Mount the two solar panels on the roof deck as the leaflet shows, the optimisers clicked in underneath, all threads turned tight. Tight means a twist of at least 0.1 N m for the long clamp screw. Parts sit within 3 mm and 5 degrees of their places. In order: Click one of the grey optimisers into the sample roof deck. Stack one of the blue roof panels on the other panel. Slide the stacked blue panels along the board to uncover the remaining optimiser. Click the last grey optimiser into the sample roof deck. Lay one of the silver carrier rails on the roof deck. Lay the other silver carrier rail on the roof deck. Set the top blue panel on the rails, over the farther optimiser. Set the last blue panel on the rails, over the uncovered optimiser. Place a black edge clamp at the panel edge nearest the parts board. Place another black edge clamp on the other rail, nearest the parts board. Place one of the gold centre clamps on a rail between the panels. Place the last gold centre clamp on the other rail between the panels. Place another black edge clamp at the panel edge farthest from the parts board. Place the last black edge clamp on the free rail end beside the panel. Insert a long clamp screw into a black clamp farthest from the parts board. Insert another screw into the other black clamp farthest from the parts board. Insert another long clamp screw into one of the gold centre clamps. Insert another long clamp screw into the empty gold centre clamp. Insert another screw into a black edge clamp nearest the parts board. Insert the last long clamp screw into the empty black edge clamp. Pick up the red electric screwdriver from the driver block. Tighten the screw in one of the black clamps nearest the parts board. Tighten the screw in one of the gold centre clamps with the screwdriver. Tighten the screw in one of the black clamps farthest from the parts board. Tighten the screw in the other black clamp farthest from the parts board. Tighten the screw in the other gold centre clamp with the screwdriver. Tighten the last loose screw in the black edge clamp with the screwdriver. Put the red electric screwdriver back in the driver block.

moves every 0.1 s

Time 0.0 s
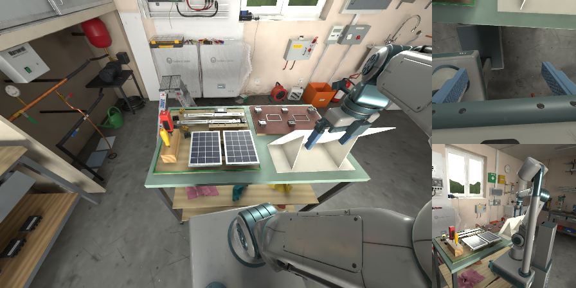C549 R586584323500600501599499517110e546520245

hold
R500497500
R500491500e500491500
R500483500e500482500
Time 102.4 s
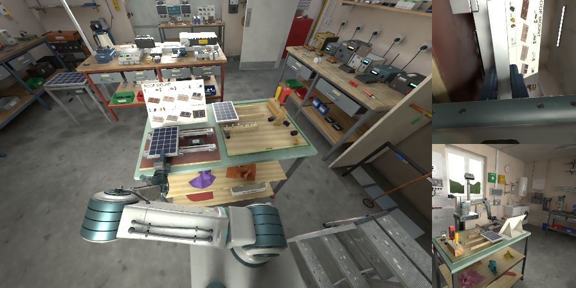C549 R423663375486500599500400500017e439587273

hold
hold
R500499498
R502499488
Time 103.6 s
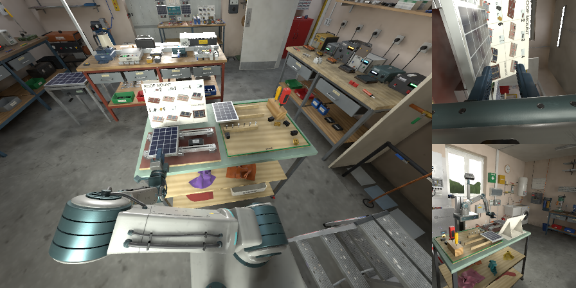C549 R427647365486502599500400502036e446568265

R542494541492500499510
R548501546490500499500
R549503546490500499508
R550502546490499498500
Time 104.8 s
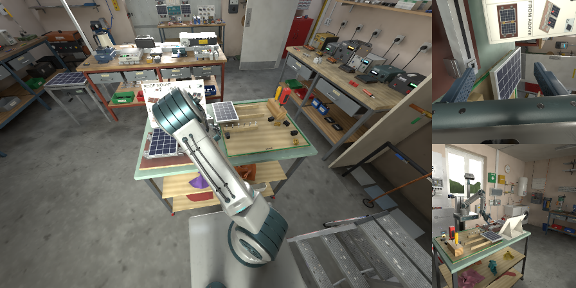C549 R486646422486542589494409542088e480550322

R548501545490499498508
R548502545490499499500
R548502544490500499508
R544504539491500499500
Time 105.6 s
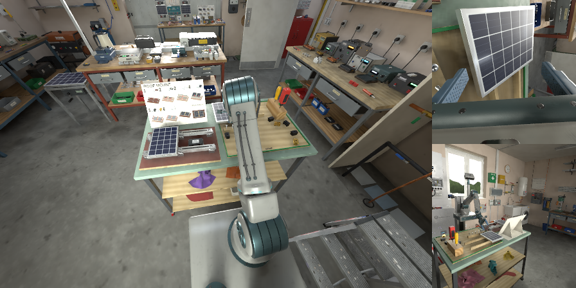C549 R520650453487563577490422562110e517555345

R500504500
hold
hold
hold
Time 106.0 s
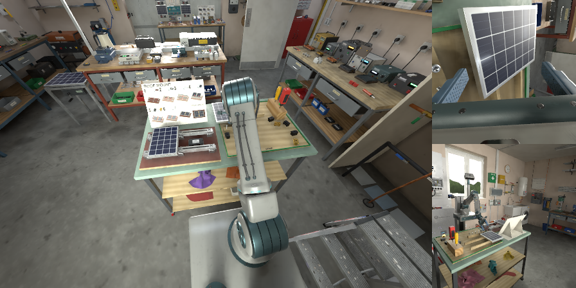C549 R521652454487563577490422562110e517555346

hold
R499500500
R499501500
hold
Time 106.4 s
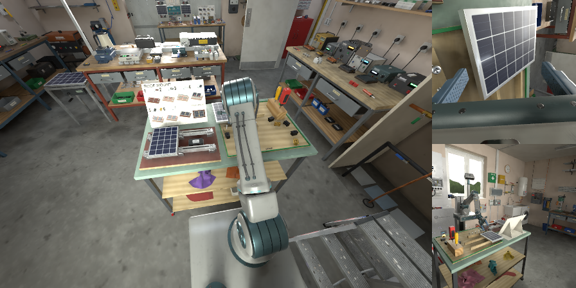C549 R520653454487563577490422562110e517555346

hold
hold
R499508506
R498517512
R498521515
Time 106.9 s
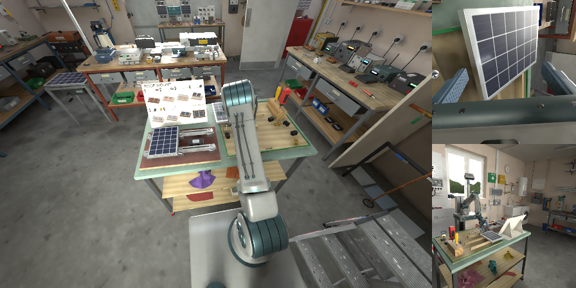C549 R520655456486563577490422562110e517559348

R498517515
R498513514
R498511514
R498508512503501500500
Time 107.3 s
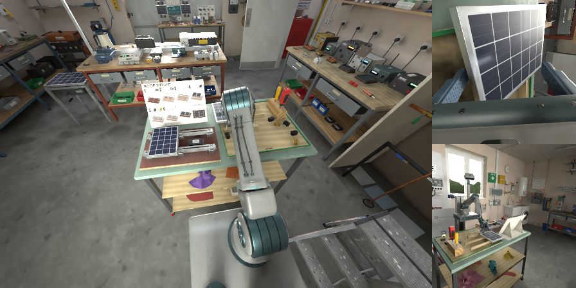C549 R519662462487563577490422562110e518567353

R498502509507501501500
R497491503513500502500
R500483499518500503500
R502479497519500503500
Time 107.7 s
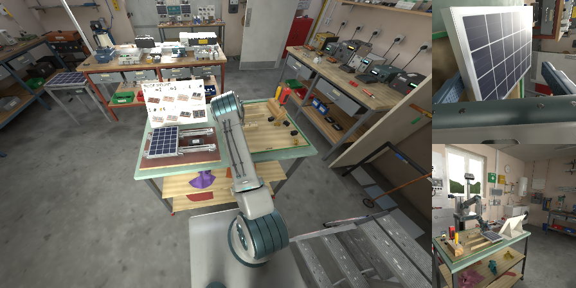C549 R518660464485549586493413548110e507571353

R502483496516500502500
R502490497510500501500
R501496499
hold
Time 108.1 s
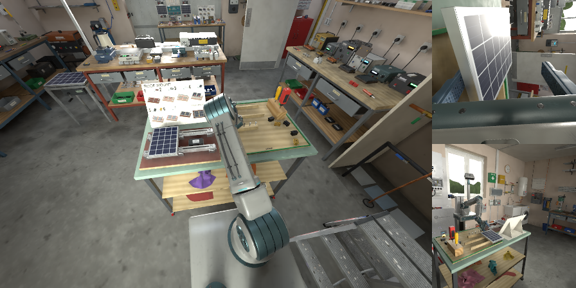C549 R519655463484534593494406534110e503573352

R500499500500500500460
R500499500500500500460
R500499500500500500460
R500500500500500500460
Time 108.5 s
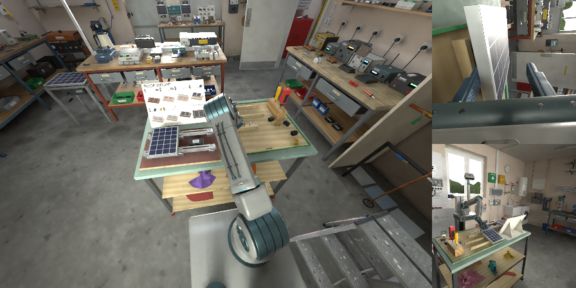C549 R519655463484534593494406534066e503573352

R500500499500500500460
R500500499500500500464
hold
R500499500
hold
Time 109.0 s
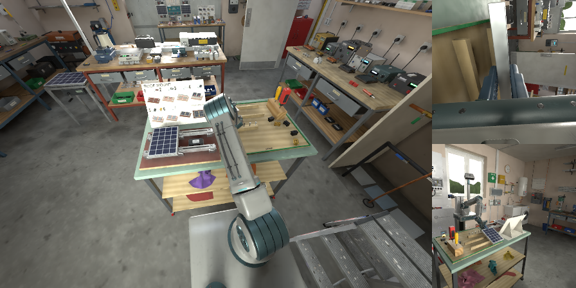C549 R519655463484534593495406534017e503573352

hold
hold
R500488494507500501500
R501475488514500502500
R502466483519500503500
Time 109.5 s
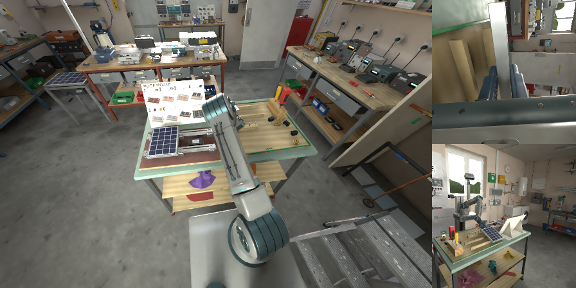C549 R519651460484526595496403526017e501571350

R502469478518500503500
R499479468513500502500
R496488457509500502500
R494496448
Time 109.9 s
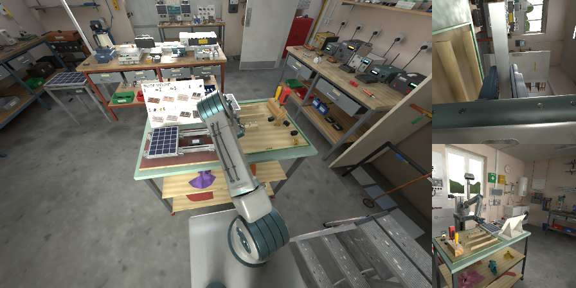C549 R519642447484508598499400508017e498567347

R492501443503500500500
R490503441
R488504442
R484505446
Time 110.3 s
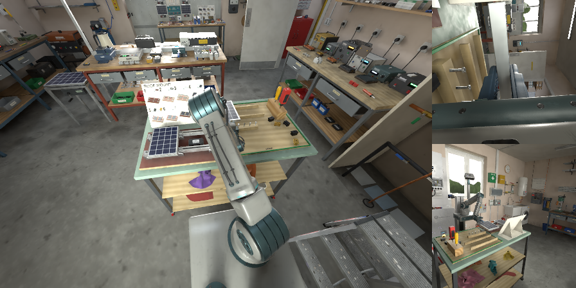C549 R515644423484506598499400506017e492562341

R479506449502500501500
R472507453503500501500
R466508457
R461509461503500501500
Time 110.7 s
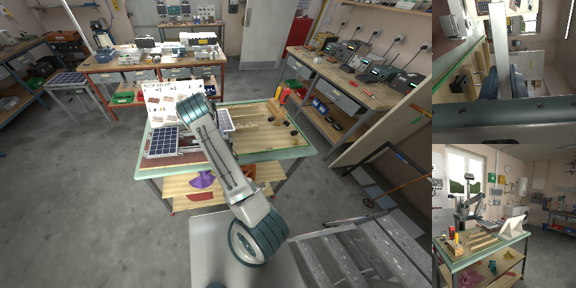C549 R504647402485505599499400505017e484562336

R456509464
R451510468504500500500
R448511470
R449511472504499501500
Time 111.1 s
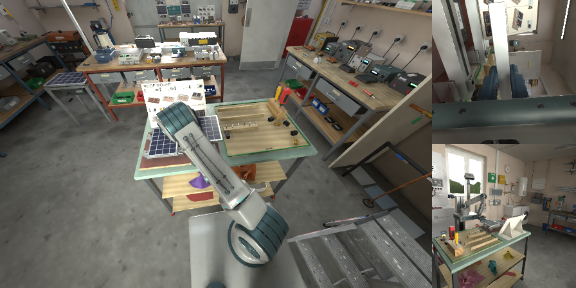C549 R485652388487503599499400503017e471565327

R454510475504499501500e476514484
R468512482
R483512491
R494508497502500501500
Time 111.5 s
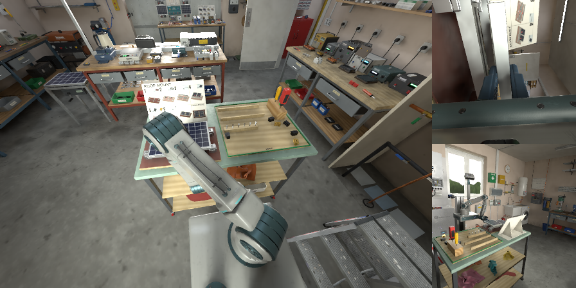C549 R471657380486501599499400501017e463570323

hold
hold
hold
R501498500503500500500
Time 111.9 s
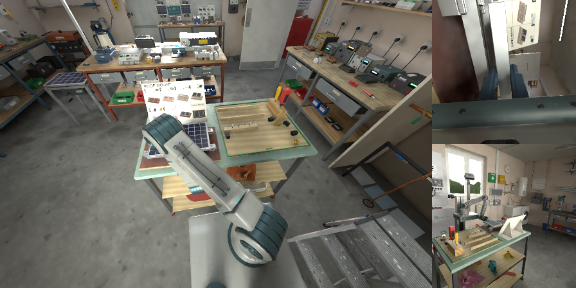C549 R470658380486501599500400501017e463571322

R501498500504500500500
R500501500504500501500
R500503500504501501500
R500505500
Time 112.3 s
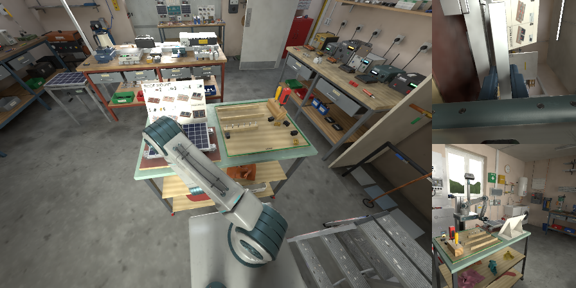C549 R470660380487498599500400498017e462574323

R500505500503500500500
R501506499
R501506500
R500503500
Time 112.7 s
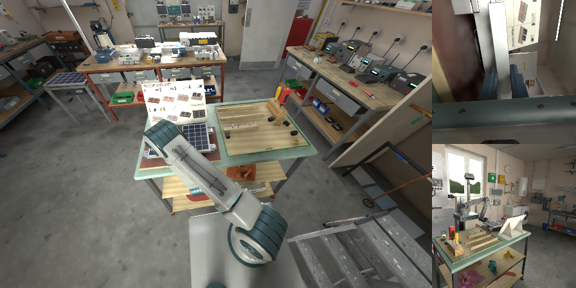C549 R470663380487498599500400498017e460578324

hold
hold
hold
R501498499
R501497499
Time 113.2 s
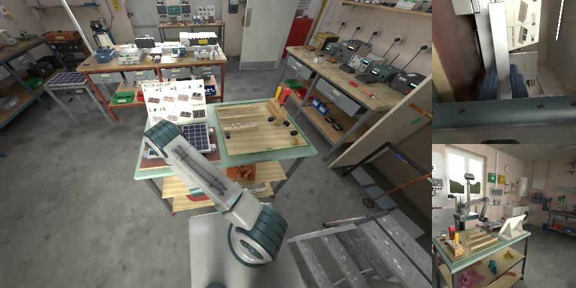C549 R470663380487498599501400498017e460578324

hold
R501499499
hold
hold
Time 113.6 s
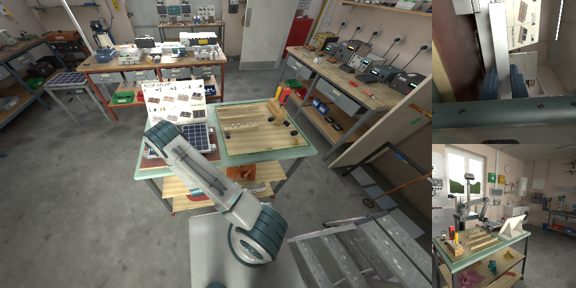C549 R470663380487498599501400498017e460578324

hold
R500500500500500499519
hold
hold
R500500500501500500500
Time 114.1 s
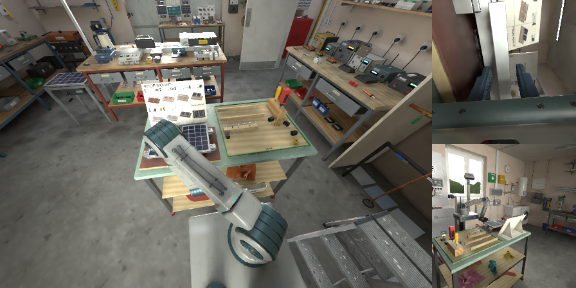C549 R470663380487498599500400498036e460578324

R501499493
R502499482
R502495475
R502485476e493488481
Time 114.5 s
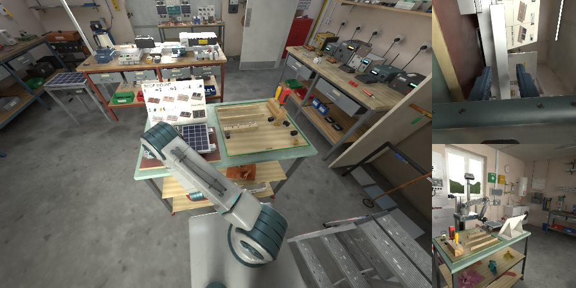C549 R471662373487498599500400498036e459578322

R502472483e496473474
R501460492
R503456503500501501500
R507462513500502502500
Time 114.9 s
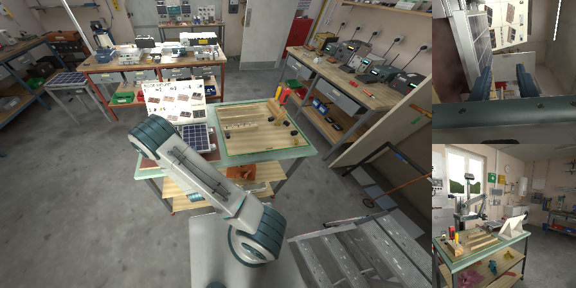C549 R471647370487498599501400498036e461562313

R513474528501504504500
R521487546501507506500
R528496558501508507503
R533499560501508508500
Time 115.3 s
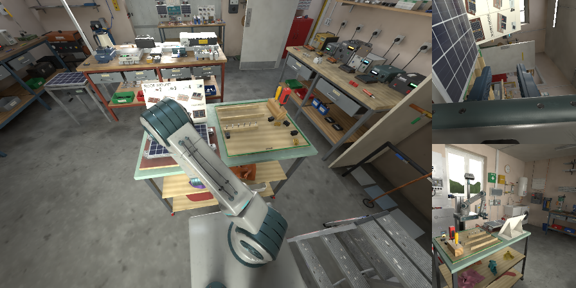C549 R479640387496496600508400496039e471555318

R538500557500508507503
R542501554499508506500
R546501551498508505500
R549502548498508505500e529503526
